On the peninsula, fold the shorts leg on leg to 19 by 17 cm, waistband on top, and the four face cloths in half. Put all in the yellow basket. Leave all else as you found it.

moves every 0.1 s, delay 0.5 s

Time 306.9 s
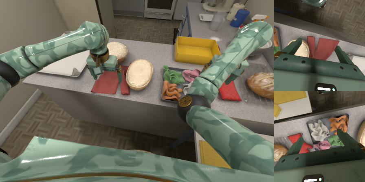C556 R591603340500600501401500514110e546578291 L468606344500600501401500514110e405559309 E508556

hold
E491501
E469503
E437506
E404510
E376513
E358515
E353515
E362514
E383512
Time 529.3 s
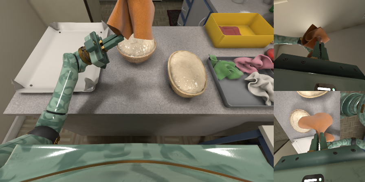C560 R503528342500600505501505400006e563499307 L491561344589459520466469589004e425604266 E500560

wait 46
R502508497500500503500 L497498495496499505500
R504517494500501506500 L495497491492499510500
R506520493499501507500 L494497489490499512500
R506520493499501507500 L494497490490499513500
R506519494500501507500 L494496491490499513500
R506518494500501507500e521525505 L494495491490499513500
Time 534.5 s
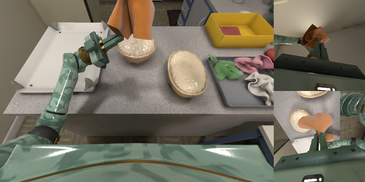C560 R503529341500600505502505400006e563499307 L491561344589460520466470589004e425604266 E500560

R506516493499500507500 L495494491489499513500
R506515493499500507500 L495494492489499513500
R507514494500501506500 L495494492490499513500
R507512495500501506500 L495493493490499512500
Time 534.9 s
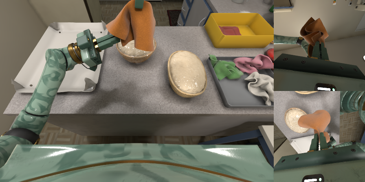C560 R505537339490599505499505400006e572507310 L488560340594480527469477592004e411599264 E500560

R507511494499501507500 L495493494489499512500
R507510494499501507500 L496493495489499513500
R507508494499501507500 L496493496490499513500
R507507494500501507504 L496492497489499513500
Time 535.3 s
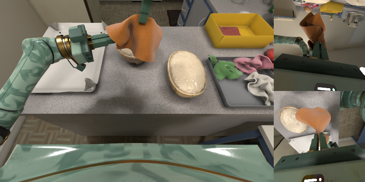C560 R508545337480598505498504400006e581518312 L486558337595502530470486595004e395587267 E500560

R507506495501502507500 L497491497487497512500
R507504495501502508510 L497490498485496512500
R508503495501503509500 L497489498484495511500
R509502495501503509510 L497487498484495511500
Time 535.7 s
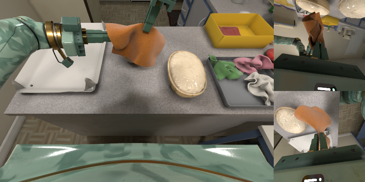C560 R511550334471595504496504400006e589526311 L484555335592524530470495595004e386573272 E500560

R509502495501503508500 L498487498484495511500
R508502495502503508510 L497486498484495511500
R507502496502503509500 L497486498484495511500
R507502496501503509500 L498487497485495511500
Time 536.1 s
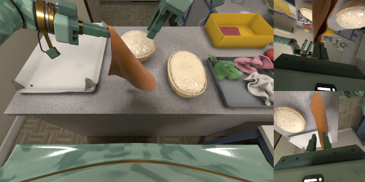C560 R513552332460591506493504400020e596533309 L482552334585545528465509593004e383560279 E500560

R507503496501503508500e513520489 L499488498487493508500
R506504496502503508500 L499488500489490506500
R505505496501503508500 L498488500490488505500
R505505496501503508500 L498487500490487505500
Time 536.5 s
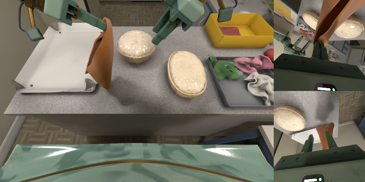C560 R517553331449586511488505401040e604540304 L481546334574564521455524586003e385547287 E500560

R505505496501503508500 L499488500490488506500
R505506496502503508500 L499488501491488506500
R505506496502503508500 L499489501491488505500
R505507496501504508500 L498489500491488505500
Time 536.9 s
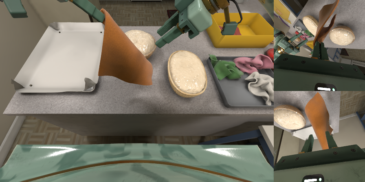C560 R520554329440578515483505402040e610547299 L480541333565575516442534575003e389536292 E500560

R504507496501504508500 L498489500491488505500
R504507496502503508500 L499489501491488505500
R504508497502503508500 L499489501490488505500
R505508497501503507500 L499489501490488505500
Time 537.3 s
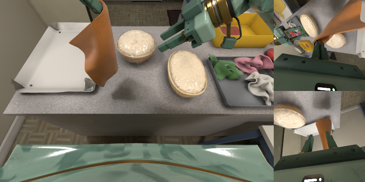C560 R522557327432570519478505403040e615554293 L479536334555582516427538557003e392526295 E500560

R504508497501504508500 L499489501491488505500
R503509496502504508500 L498489501491488506500
R503510496502503508500 L499490501491488506500
R503510496501503508500 L499490501491488505500
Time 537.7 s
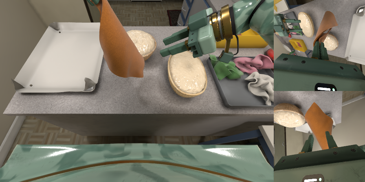C560 R523560326425562524472504404040e620561285 L479531334547587514416539538003e396517296 E500560

R503510497501503508500 L499490502491487505500
R502509497502503507500 L499491502491488505500
R501506498501502504500 L500494500495493503500
hold
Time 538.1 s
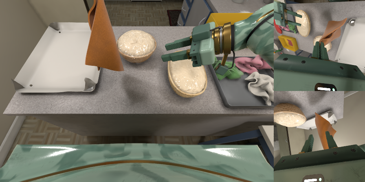C560 R525564325420552529467502406040e624567276 L478527335538592508408536517003e400508296 E500560

L499500500500500500500
hold
hold
hold
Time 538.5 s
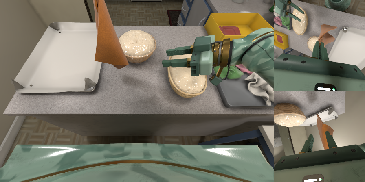C560 R526568324416543534463500407040e626572266 L478523335530595502405531496003e406500296 E500560

hold
hold
hold
hold
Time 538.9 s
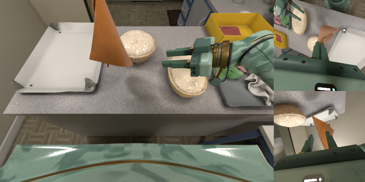C560 R526568324416543534463500407040e626573265 L478523335530595502405530495003e407499296 E500560

hold
hold
hold
hold
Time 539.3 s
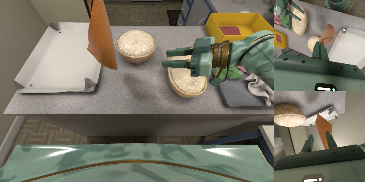C560 R526568324416543534463500407040e626573265 L478523335530595502405530496003e407499296 E500560

hold
hold
hold
hold
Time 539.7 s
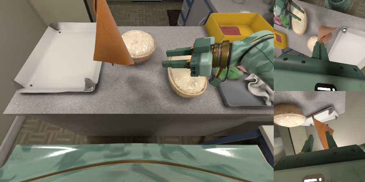C560 R526568324416543534463500407040e626573265 L478523335530595502405530496003e407499296 E500560

hold
hold
hold
hold
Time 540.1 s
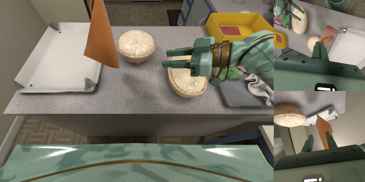C560 R526568324416543534463500407040e626573265 L478523335530595502405530496003e407499296 E500560

hold
hold
hold
hold
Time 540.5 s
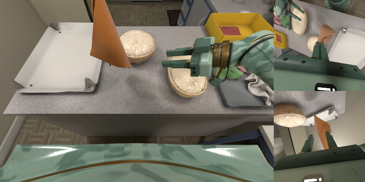C560 R526568324416543534463500407040e626573265 L478523335530595502405530496003e407499296 E500560

hold
hold
hold
hold
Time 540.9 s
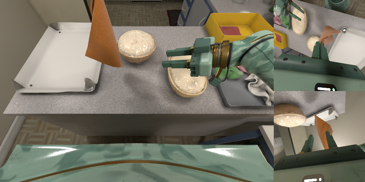C560 R526568324416543534463500407040e626573265 L478523335530595502405530496003e407499296 E500560

hold
L500500499502509500500
L500500499505518500500
L500500499507522500500
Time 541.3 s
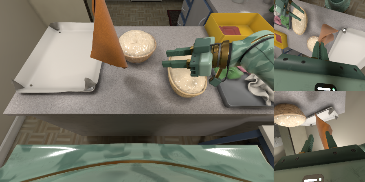C560 R526568324416543534463500407040e626573265 L478523335530595502405530496003e407499296 E500560

L500499499508524500500
L500499499511532500500
L500499500513540501500
L500500500514544501500
